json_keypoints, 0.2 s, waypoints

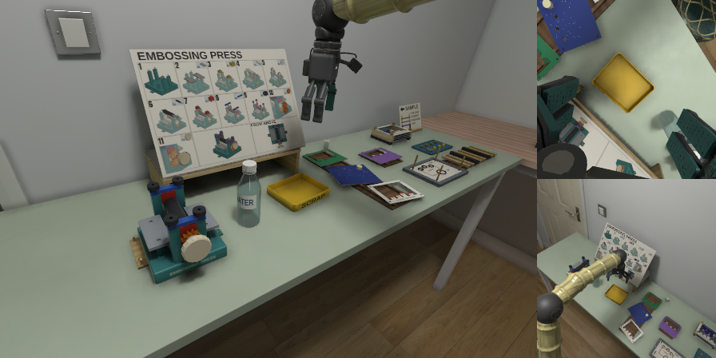R 743 -175 257, 0 0 -100, -43 90 0, 112. Base. Camera 302 392 458, 64 -59 -49, -66 -75 5
{"arm": {"points": [743.3, -174.8, 376.9, 771.6, -234.3, 256.8, 715.2, -114.9, 256.9]}, "base": [0.0, 0.0, 0.000]}

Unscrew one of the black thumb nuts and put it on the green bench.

{"arm": {"points": [743.3, -174.1, 376.7, 771.7, -233.5, 256.6, 715.4, -114.2, 256.8]}, "base": [30.2, 3.5, 0.239]}
